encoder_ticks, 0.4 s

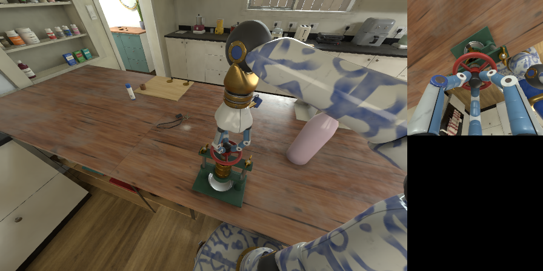R joints 51 27 122 94 -22 100 -140, 289 203 241, -2 1 -100, -87 -49 1, 18, tips 0 -17 145, 14 8 145, -16 9 146. Torso joints 421. Base. Head 20 46. Camera 16 179 557, 66 24 -72, 34 -94 0
2629,2354,3431,3112,1800,3191,459,18,0,-17,145,14,8,145,-16,9,146,421,0,0,2048,2275,2569

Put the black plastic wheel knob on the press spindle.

2724,2303,3455,3119,1848,3162,660,4,0,-2,138,-5,-1,134,4,-2,133,421,0,0,2048,2275,2569
